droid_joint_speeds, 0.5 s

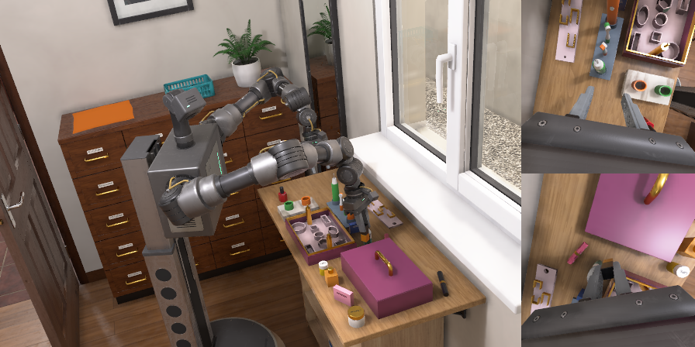R joints 112 3 -124 73 -67 19 15, 639 -120 970, 16 -11 -98, -57 -82 0, 19. L joints 113 50 -104 122 -66 10 -85, 492 245 1013, 18 -29 -94, -93 -36 -6, 50. Torso joints 706. Camera 603 -1687 2047, -16 87 -47, 98 10 -15

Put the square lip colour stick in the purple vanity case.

[0.10, -0.24, 0.21, 0.47, -0.11, 0.02, 1.30, 1.00, -0.01, 0.00, 0.00, 0.00, 0.00, -0.01, 0.00, 0.54, 0.002]
